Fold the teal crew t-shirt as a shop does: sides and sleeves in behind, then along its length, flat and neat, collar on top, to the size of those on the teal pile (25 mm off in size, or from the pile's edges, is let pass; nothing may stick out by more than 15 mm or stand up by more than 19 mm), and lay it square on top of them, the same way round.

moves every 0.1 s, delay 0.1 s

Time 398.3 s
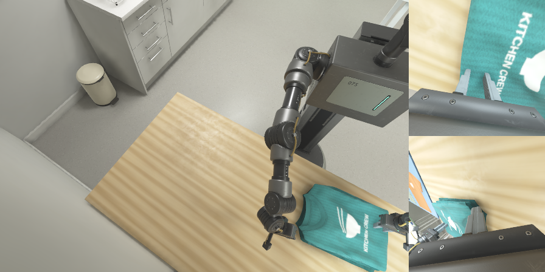C563 R586764267552582478424557532000e571691347 L693780276500600500408500539030e744680290

L500508500
L500510500
L500500500
hold
hold
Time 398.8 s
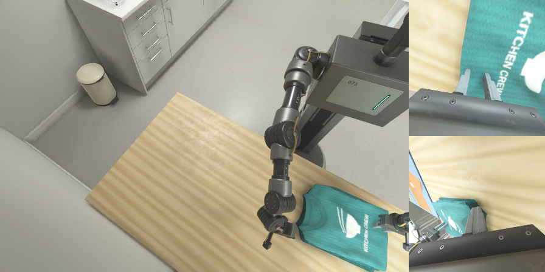C563 R586764267552582478424557532000e571692347 L693780276500600500408500539030e744680290

hold
hold
hold
L500490500
L500481499
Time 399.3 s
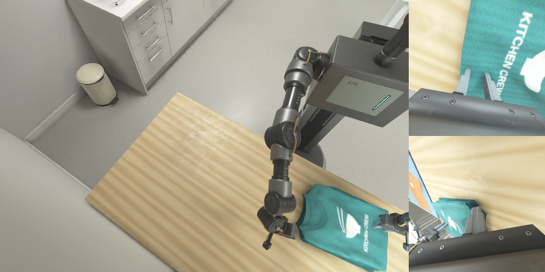C563 R586764267552582478424557532000e571691347 L693780276500600500408500539030e744681290

L497480494
L495488488501500500500
L491493480
L489495474
L488497471
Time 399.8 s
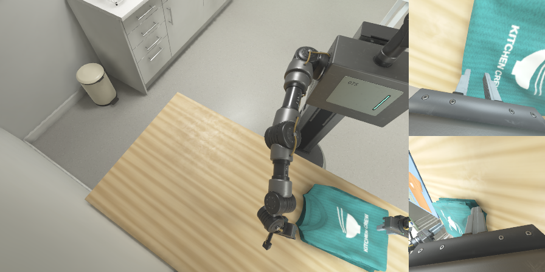C563 R586764267552582478424557532000e571691347 L691773270500600500408500539030e741677289

L488499472
L490501476
L492501481
L496501489
hold
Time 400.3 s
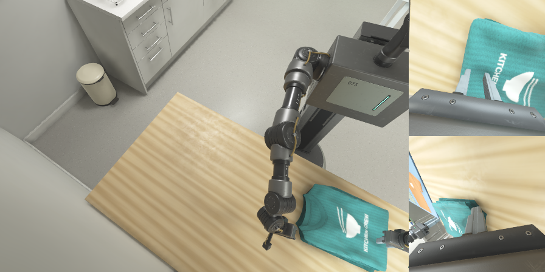C563 R586764267552582478424557532000e571691347 L686773259500600501408500539030e732678288

hold
hold
hold
hold
L500503500
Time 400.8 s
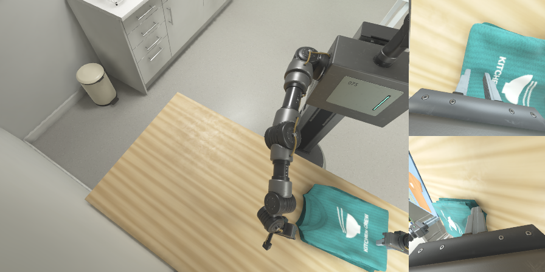C563 R586764267552582478424557532000e571691347 L686773258500600500408500539030e732678288

L500505500
L500507500
L499506500
L499506500
L499506499
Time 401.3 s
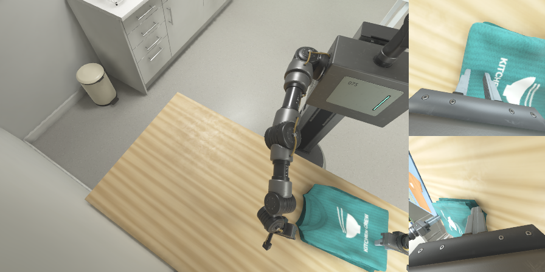C563 R586764267552582478424557532000e571691347 L686776258500600501408500539030e732680288

L500506499
L500506500
L500506500499500500500
L500507500
L500507500
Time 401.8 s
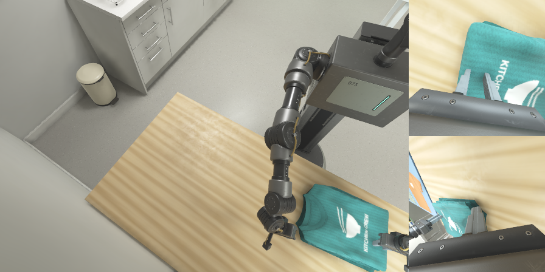C563 R586764267553582478424557532000e571691347 L685779258500600500408500539030e731682288

L500507500
L500506499
L500507499
L500510500
L500501499
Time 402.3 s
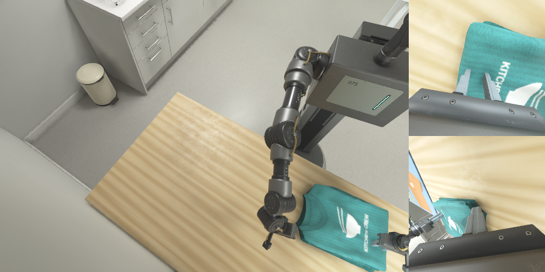C563 R586764267552582478424557532000e571691347 L685780258500600499408500539030e731683288

L500500500
hold
L500502500
hold
hold
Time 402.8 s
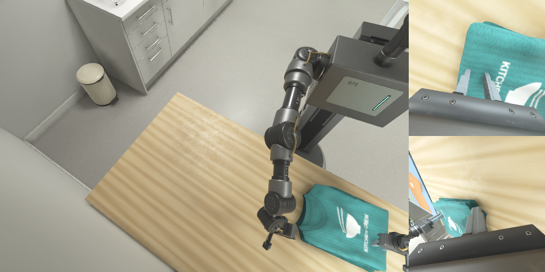C563 R586764267553582478424557532000e571691347 L685780258500600499408500539030e731682288

L500491500
L500482499
L498480495
L496486491500499500500
L493492485
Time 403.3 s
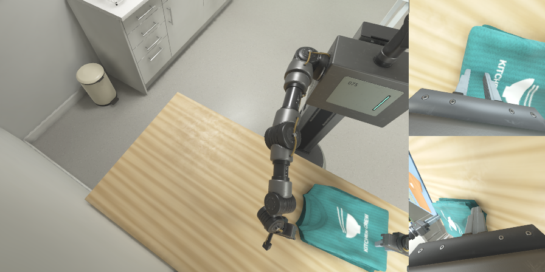C563 R586764267552582478424557532000e571691347 L685774257500600500408500539030e731679288

L492496482
L492499482
L494501485
L496501491
hold
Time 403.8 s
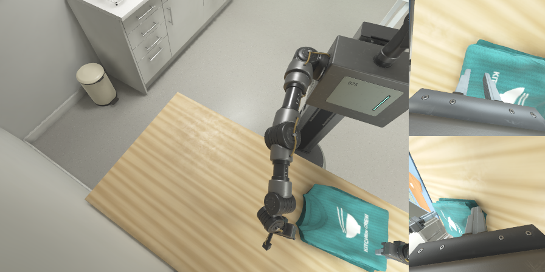C563 R586764267552582478424557532000e571691347 L682773249500600500408500538030e724679288

hold
hold
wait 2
L500502500
L500505500
L500507500
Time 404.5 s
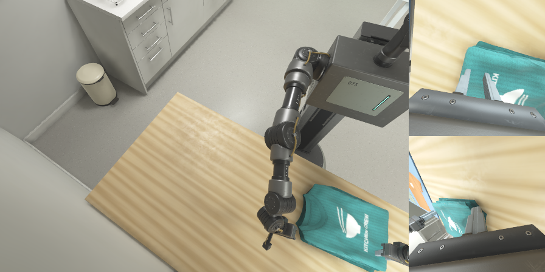C563 R586764267553582478424557532000e571691347 L682774248500600500408500538030e722680288

L500507501
L500506500
L500506500
L500506500
L501506500500501500500
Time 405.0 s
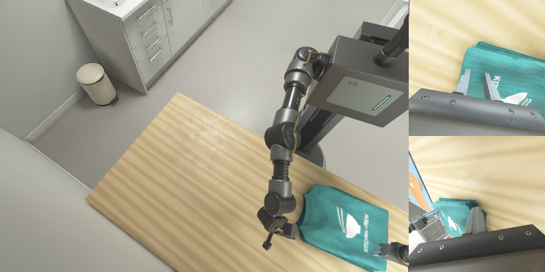C563 R586764267553582478424557532000e571691347 L681777248500600500408500538030e722682288

L501506500
L500506500
L500506500
L500507500
L500507500
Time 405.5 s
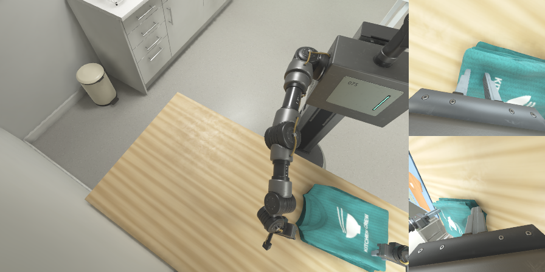C563 R586764267553582478424557532000e571691347 L682780248500600500408500539030e721684288

L500508500
L501510500
L500500500
hold
hold
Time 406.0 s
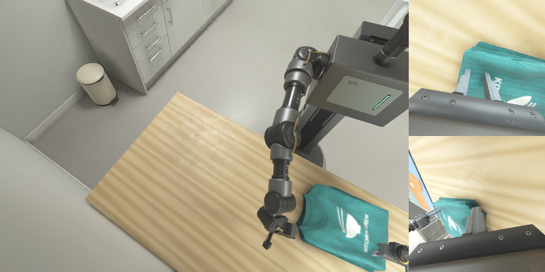C563 R586764267553582478424557532000e571692347 L681779248500600499408500539030e721684288

hold
hold
hold
L501488500
L500476501
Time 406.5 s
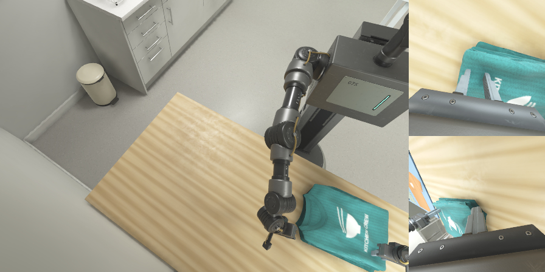C563 R586764267553582478424557532000e571691347 L682779248500600500408500539030e721684288

L496476503
L489487507
L481494511
L474496513
L470496515
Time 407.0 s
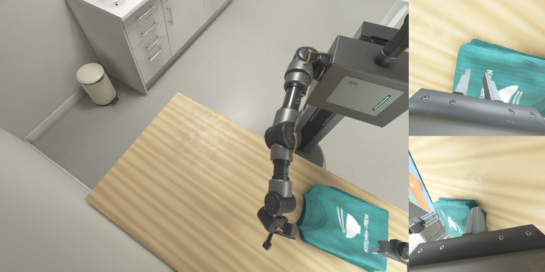C563 R586764267552582478424557532000e571691347 L676772252500600500408500539030e719679288

L469496517
L469497518
L469499518
L469500517
L472501515
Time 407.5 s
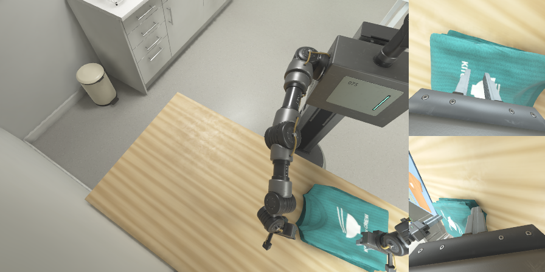C563 R586764267552582478424557532000e571691347 L661771260500600500408500539030e710679290

L477501512
L484501509
L491500505
hold
L500500500
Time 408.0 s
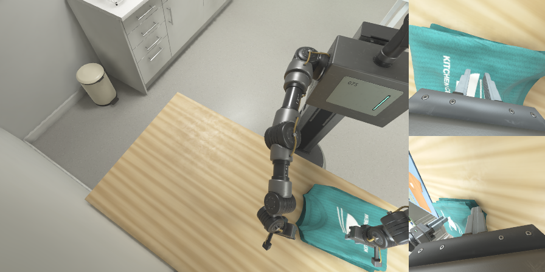C563 R586764267553582478424557532000e571691347 L653771264500600500408500539030e704680291

hold
hold
L493500504
L485500508
L476500512
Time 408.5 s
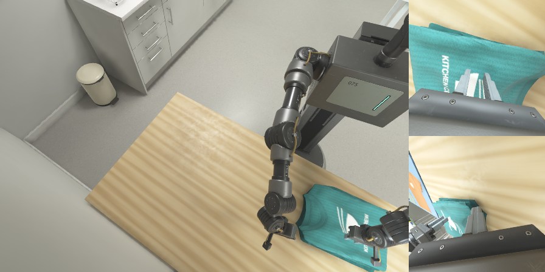C563 R586764267552582478424557532000e571691347 L652771265500600500408500539030e704680291

L473500513
L474500513501500500500
L479499511
L487500507
L495500503
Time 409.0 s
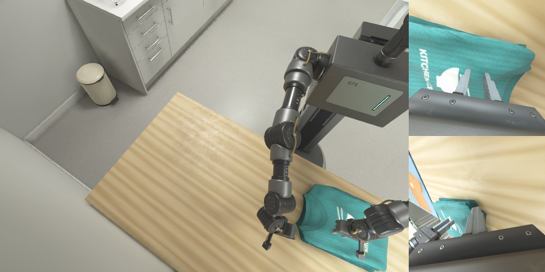C563 R586764267553582478424557532000e571691347 L640771271500600501408500539030e693681294

hold
hold
L500501500
L500503500
L499505501
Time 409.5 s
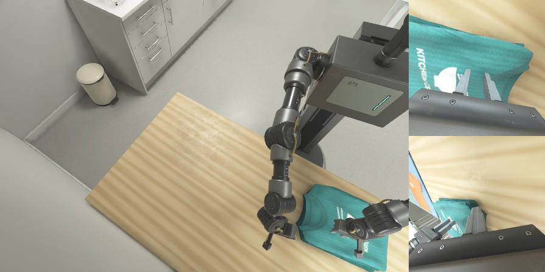C563 R586764267553582478424557532000e571691347 L640772271500600501408500539030e692682294

L499506501
L500507501
L500506500
L500506500
L499506500
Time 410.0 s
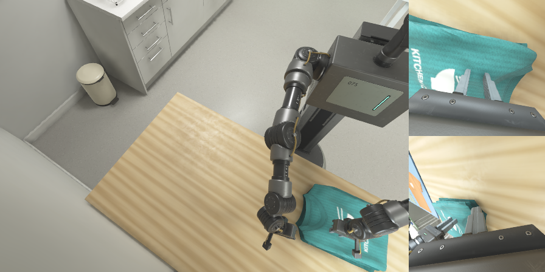C563 R586764267553582478424557532000e571691347 L640775271500600501408500539030e692684295

L500506501
L500506501
L500506501
L500507501
L499507501
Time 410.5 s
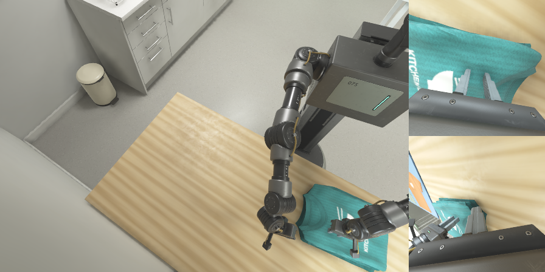C563 R586764267553582478424557532000e571691347 L640777271500600501408500539030e691685295

L499507501
L499506500
L500506501
L500507501
L500509501
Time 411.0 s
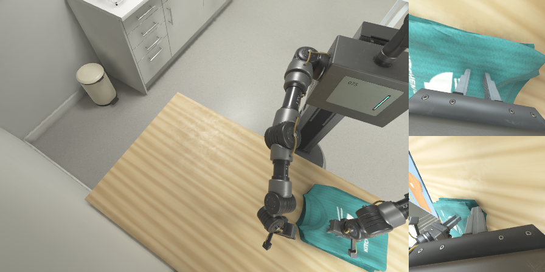C563 R586764267552582478424557532000e571691347 L640780271500600500408500539030e691687295

L499510501
L500500500
hold
hold
hold
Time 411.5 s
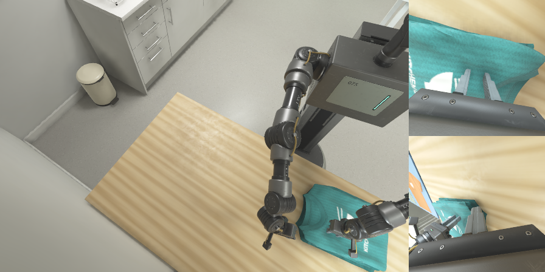C563 R586765267553582478424557532000e571692347 L639780271500600501408500539030e691687295

hold
hold
L500491500
L499482500
L494480500
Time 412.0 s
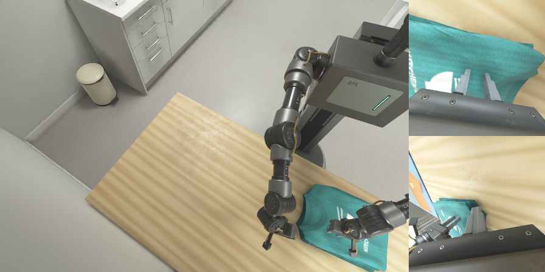C563 R586765267553582478424557532000e571691347 L639776271500600501408500539030e691685295

L489486501
L484492501
L481496500
L481499500
L485501500
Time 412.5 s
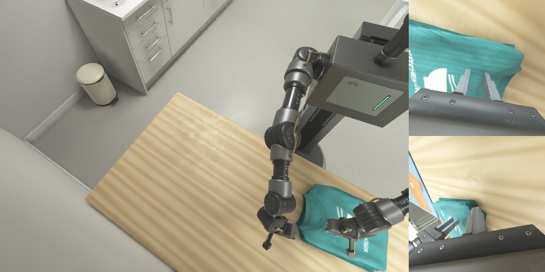C563 R586764267553582478424557532000e571691347 L632773271500600501408500539030e683684298

L491501500
hold
hold
hold
L500501500
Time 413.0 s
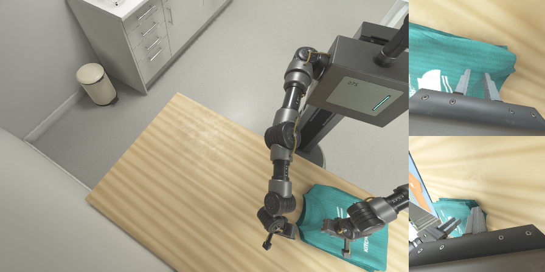C563 R586764267552582478424557532000e571691347 L630773271500600501408500539030e680684300

L500504500
L500506500
L500507500
L500506500
L500506501
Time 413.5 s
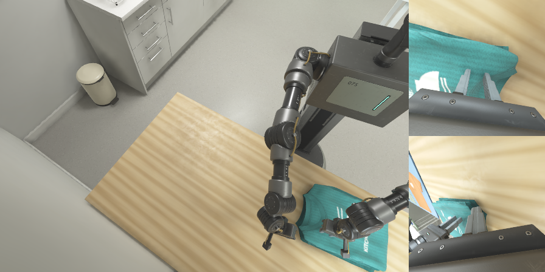C563 R586764267553582478424557532000e571691347 L630775271500600501408500539030e680686300

L500506501499499500500
L500506500
L501506500
L500507500
L500507500
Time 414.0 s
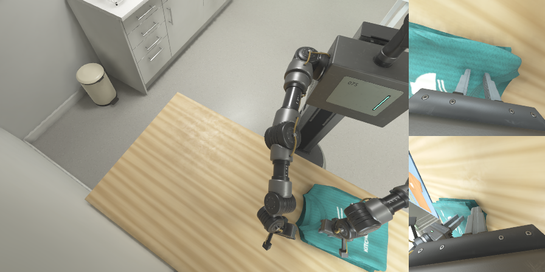C563 R586764267553582478424557532000e571691347 L630778271500600500408500538030e680688300

L500507500
L500507500
L500507500
L500509500
L500511500
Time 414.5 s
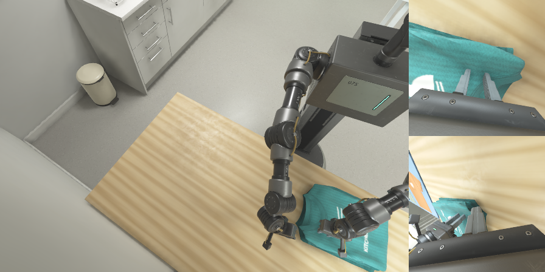C563 R586764267552582478424557532000e571691347 L630780271500600499408500538030e679690301

L500501499
L500500500
hold
hold
hold
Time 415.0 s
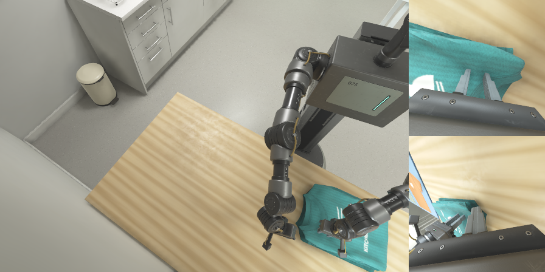C563 R586765267553582478424557532000e571692347 L630780271500600500408500538030e679689301

hold
L501489500
L502478500
L506477497
L511487496
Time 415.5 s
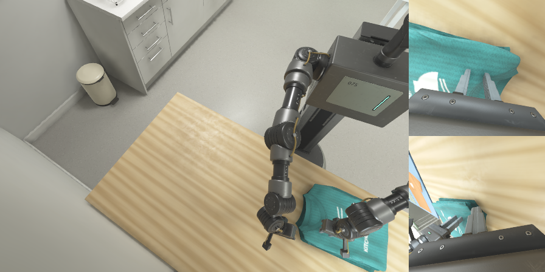C563 R586765267553582478424557532000e571691347 L630775271500600500408500538030e681686300

L518494492
L524495488
L528496485
L528497486
L528498486
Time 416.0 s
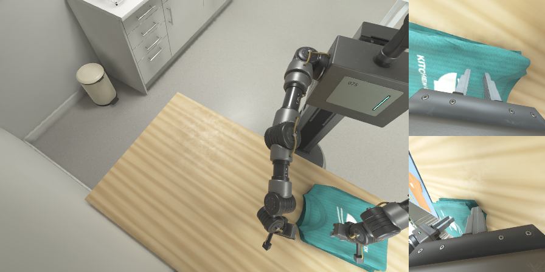C563 R586764267553582478424557532000e571691347 L642771265500600500408500538030e692682295

L527499487
L523501489
L517502492
hold
L503500499
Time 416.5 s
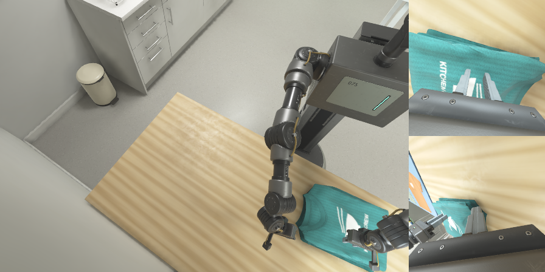C563 R586764267552582478424557532000e571691347 L651772261500600500408500538030e700682292

hold
hold
hold
L507500494
L514500488
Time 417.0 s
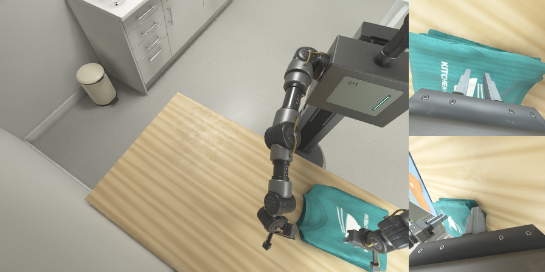C563 R586764267553582478424557532000e571691347 L652772260500600500408500538030e700682292

L521500482
L523499480500501500500
L522499480
L518499484
L511499490
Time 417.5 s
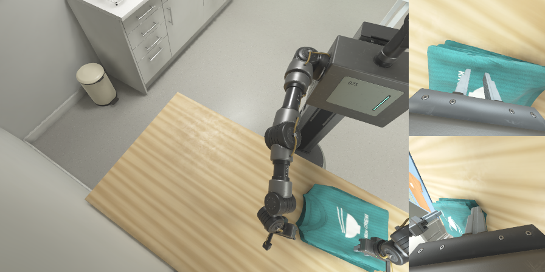C563 R586764267552582478424557532000e571691347 L661771251500600500408500539030e704682291

L505500496
hold
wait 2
L499500499
L499501497
L498502496
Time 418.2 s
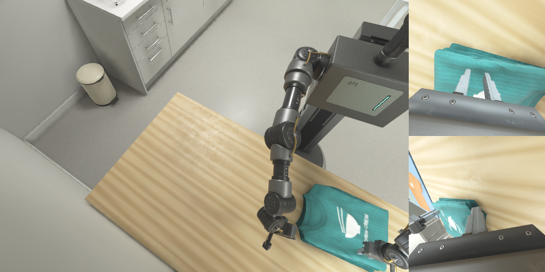C563 R586764267552582478424557532000e571691347 L663771250500600500408500539030e704682291

L498503495
L497503495
L497503495
L498502495
L498502495
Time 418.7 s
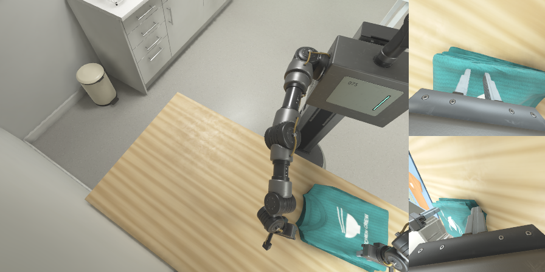C563 R586764267552582478424557532000e571691347 L661773248500600500408500539030e700684292

L498504496
L499506498
L500507500
L501506500
L501506500
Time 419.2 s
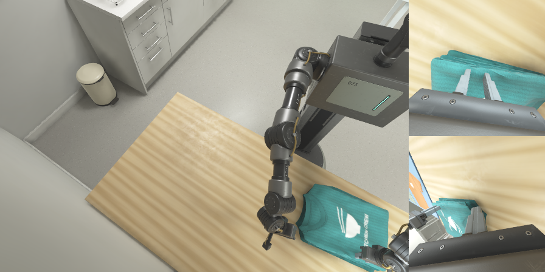C563 R586764267553582478424557532000e571691347 L661775246500600500408500539030e698686292

L500506500
L499506501
L500506500
L500506500
L500507500
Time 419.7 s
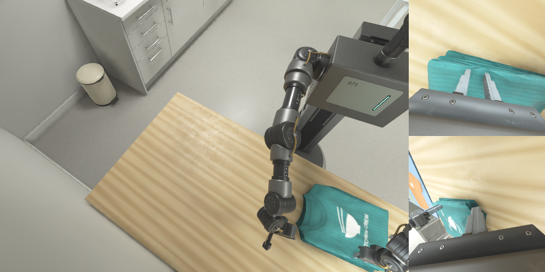C563 R586764267553582478424557532000e571691347 L661778246500600500408500539030e697689293

L500507500
L500507500
L501508501
L501509501
L501511500
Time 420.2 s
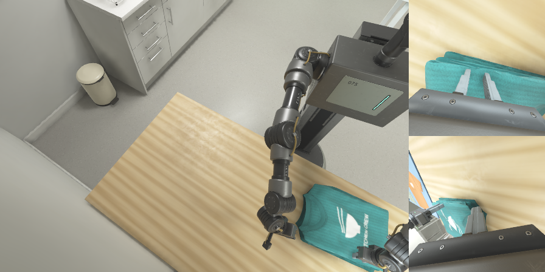C563 R586764267553582478424557532000e571691347 L661780246500600499408500539030e696690293

L500501499
L500501500
hold
hold
hold
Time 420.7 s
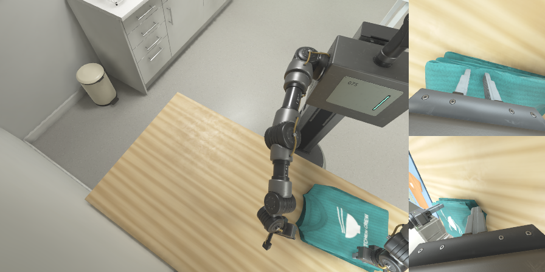C563 R586765267553582478424557532000e571691347 L661780246500600500408500539030e696690293

hold
L501503500
L501502501
L501502501
hold
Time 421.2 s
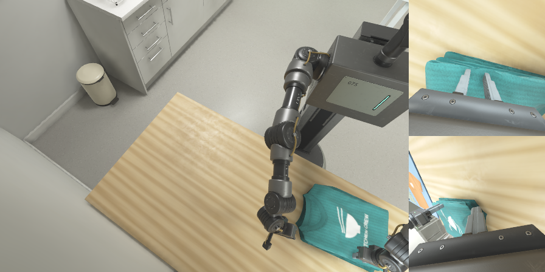C563 R586764267553582478424557532000e571691347 L661779246500600500408500539030e697690293

hold
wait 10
L501490501
L501479500
L506478498
L512486496
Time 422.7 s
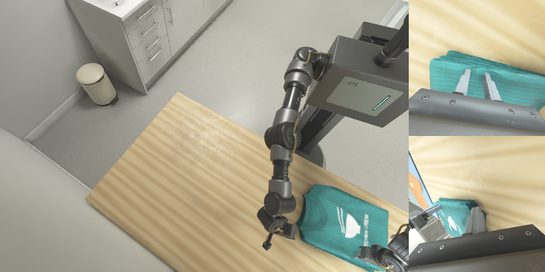C563 R586765267553582478424557532000e571691347 L661774246500600500408500539030e698685292

L520493494
L524495491
L527497490
L527498491500500499500
L523500493
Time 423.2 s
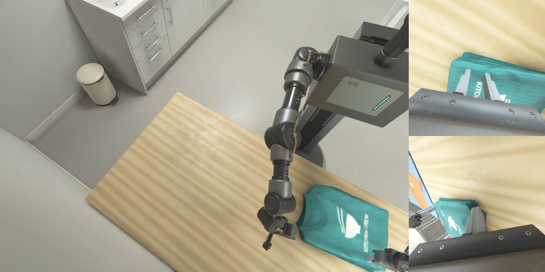C563 R586764267553582478424557532000e571691347 L673772242500600500408500539030e707683290

L518501495
L510502497
hold
hold
L500499500
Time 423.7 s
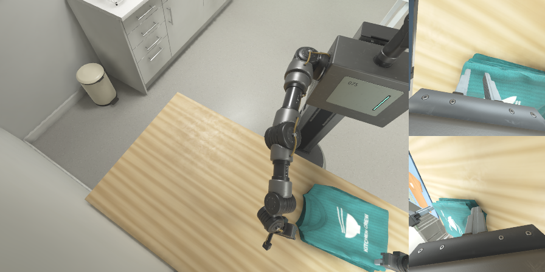C563 R586764267552582478424557532000e571691347 L678772240501600500408501539030e710683289

hold
L500502500
L500508500
L500513500
L500514500
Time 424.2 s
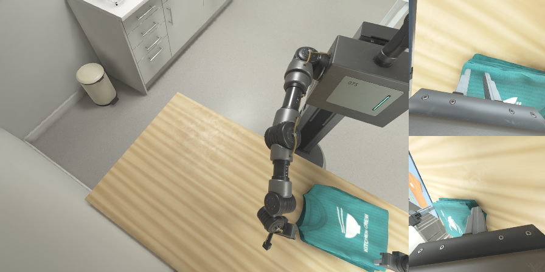C563 R586764267552582478424557532000e571691347 L678775240501600500408501539030e709685290

L500513500
L500512501
L500510500
L500508500
L500507500
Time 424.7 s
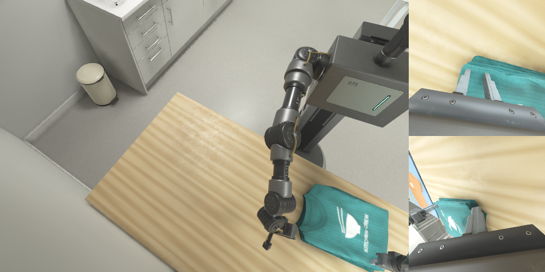C563 R586764267552582478424557532000e571691347 L677779240501600500408501539030e708689290

hold
L501506501
hold
hold
hold
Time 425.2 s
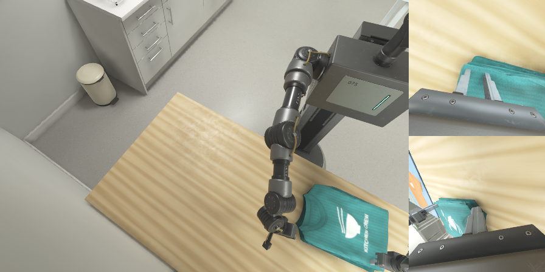C563 R586764267553582478424557532000e571691347 L677780240501600499408501539030e708689290

L500504500
L500501500
L500495501
L501489501
L500486501500500500496
L499486503
